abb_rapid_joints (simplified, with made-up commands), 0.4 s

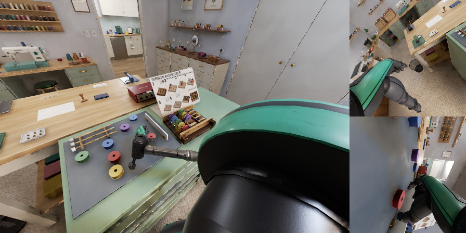R joints 12 34 -33 107 -27 -81 14, 498 -319 41, 8 -80 -60, 99 11 -1, 46, tips 15 5 125, 15 88 125, 6 44 74, -10 40 66, -21 39 60. L joints -14 86 62 107 90 -98 14, 396 451 455, 0 0 -100, -100 0 0, 96, tips 15 12 123, 21 -106 124, 4 -106 125, -13 -107 122, -28 -104 102. Torso joints 343. Base. Head -48 37. Camera 102 -65 563, 50 -59 -63, -74 -67 4
T_ROB_R: MoveAbsJ [11.9,33.9,-33.5,107.2,-27.0,-81.3,14.2], v10, fine, tool0;
T_ROB_R: g_MoveTo 45.8;
T_ROB_R: Set_thumb [15.0,5.0,124.7];
T_ROB_R: Set_index [15.1,88.1,125.4];
T_ROB_R: Set_middle [6.4,43.7,74.4];
T_ROB_R: Set_ring [-9.8,39.9,66.3];
T_ROB_R: Set_little [-21.5,39.2,59.8];
T_ROB_L: MoveAbsJ [-14.0,86.1,61.8,107.1,89.9,-97.7,13.7], v10, fine, tool0;
T_ROB_L: g_MoveTo 96.0;
T_ROB_L: Set_thumb [15.1,12.0,123.1];
T_ROB_L: Set_index [21.1,-105.7,124.2];
T_ROB_L: Set_middle [4.0,-106.2,125.3];
T_ROB_L: Set_ring [-12.5,-106.9,121.5];
T_ROB_L: Set_little [-28.1,-104.4,102.2];
Set_torso [343.2];
Set_base [0.0,0.0,0.0];
Set_head [-48.0,37.1];

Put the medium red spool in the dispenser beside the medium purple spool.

T_ROB_R: MoveAbsJ [11.2,33.5,-34.1,105.0,-28.1,-79.0,15.9], v50, fine, tool0;
T_ROB_R: g_MoveTo 45.6;
T_ROB_R: Set_thumb [14.9,5.3,124.7];
T_ROB_R: Set_middle [6.4,44.0,74.5];
T_ROB_R: Set_little [-21.3,39.3,59.8];
Set_base [0.0,0.1,0.0];
